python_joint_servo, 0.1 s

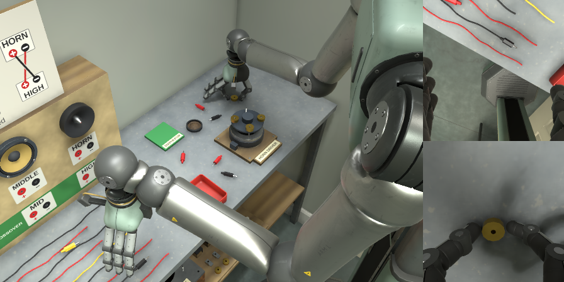R joints 12 8 39 68 12 -82 -63, 427 -540 18, 0 0 -100, 98 19 0, 28, tips 0 -24 145, 23 103 129, 0 22 146, -23 102 129. L joints 10 3 -10 104 11 -114 90, 501 194 201, 0 0 -100, 0 -100 0, 126, tips 0 76 145, 23 -74 147, 0 -74 147, -23 -74 147. Torso joints 922. Base. Camera 226 616 1001, 17 -67 -72, -97 -25 1
right.servo_j([0.211, 0.140, 0.680, 1.193, 0.217, -1.439, -1.096])
right.gripper.move(0.028)
right.move_thumb(0.000, -0.024, 0.145)
right.move_index(0.023, 0.103, 0.129)
right.move_middle(0.000, 0.022, 0.146)
right.move_ring(-0.023, 0.102, 0.129)
left.servo_j([0.177, 0.046, -0.180, 1.812, 0.188, -1.984, 1.568])
left.gripper.move(0.126)
left.move_thumb(0.000, 0.076, 0.145)
left.move_index(0.023, -0.074, 0.147)
left.move_middle(0.000, -0.074, 0.147)
left.move_ring(-0.023, -0.074, 0.147)
torso.move(0.922)
base.move(0.000, 0.000, 0.000)

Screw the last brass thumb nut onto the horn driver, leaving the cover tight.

right.gripper.move(0.009)
right.move_thumb(0.000, -0.019, 0.145)
right.move_middle(0.000, 0.017, 0.147)
right.move_ring(-0.023, 0.102, 0.130)
